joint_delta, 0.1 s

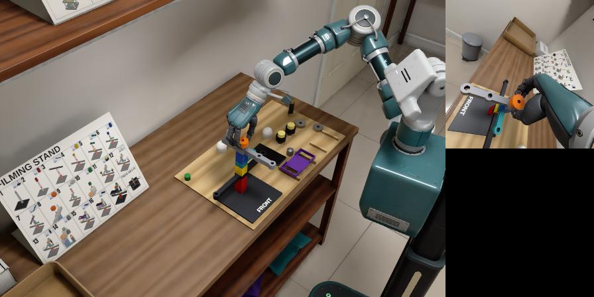R joints 128 34 -125 105 129 -37 -17, 505 10 246, 0 0 -100, 37 93 0, 28, tips 14 25 124, 24 68 125, 6 68 125, -10 43 56, -22 42 51. Torso joints 660. Base. Camera 53 933 1179, 36 -63 -69, -87 -50 1

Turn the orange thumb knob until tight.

R650388331569433657824485t503520494i498491498m500491497r500500500l501499501 B500500500
